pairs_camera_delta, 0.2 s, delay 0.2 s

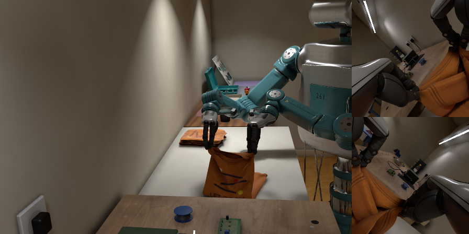R 121 102 1308, -5 98 -17, -26 -18 -95, 0, tips 16 39 125, 21 49 125, 4 46 125. L 258 111 1245, -18 98 -11, 55 19 81, 0, tips 16 -39 124, 22 -50 126, 3 -48 125. Base. Camera 609, -7 -97 -25

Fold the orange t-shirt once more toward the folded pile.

R: position x=+15 y=+17 z=+33 rotation rx=-0.7 ry=-0.1 rz=+0.4 grip=+1 thumb thumb_x=+5 thumb_y=+40 thumb_z=-22 index index_x=-3 index_y=-26 index_z=-15 middle middle_x=+2 middle_y=-12 middle_z=-8 | L: position x=+15 y=+17 z=+33 rotation rx=-0.6 ry=-0.1 rz=+0.4 thumb thumb_x=+4 thumb_y=-38 thumb_z=-21 index index_x=-4 index_y=+28 index_z=-16 middle middle_x=+2 middle_y=+13 middle_z=-9 | base forward=+0 left=+0 turn_left=+0.0
